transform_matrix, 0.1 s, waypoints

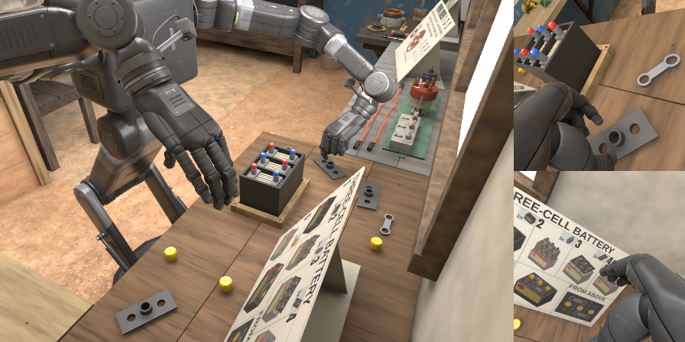R 472 -289 340, 0 0 -100, 100 0 0, 96, tips 15 -12 123, 21 106 124, 4 106 125, -13 107 122, -28 104 102. L 449 278 56, 0 0 -100, 49 87 0, 23, tips 15 -21 124, 15 -73 125, 6 -44 74, -10 -40 66, -22 -39 59. Base. Camera 780 -587 671, -46 65 -61, 81 58 2
right matrix: 0.000 1.000 -0.003 0.472 1.000 0.000 0.001 -0.289 0.001 -0.003 -1.000 0.340; gripper: 0.096; thumb: 0.015 -0.012 0.123; index: 0.021 0.106 0.124; middle: 0.004 0.106 0.125; ring: -0.013 0.107 0.122; little: -0.028 0.104 0.102
left matrix: -0.871 0.491 0.002 0.449 0.491 0.871 0.004 0.278 0.000 0.004 -1.000 0.056; gripper: 0.023; thumb: 0.015 -0.021 0.124; index: 0.015 -0.073 0.125; middle: 0.006 -0.044 0.074; ring: -0.010 -0.040 0.066; little: -0.022 -0.039 0.059
base: 0.000 0.000 0.000

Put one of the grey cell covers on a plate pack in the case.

right matrix: 0.000 1.000 -0.002 0.472 1.000 0.000 0.000 -0.289 0.000 -0.002 -1.000 0.340
left matrix: -0.863 0.505 -0.002 0.447 0.505 0.863 0.005 0.276 0.004 0.003 -1.000 0.045; gripper: 0.022; index: 0.014 -0.073 0.126
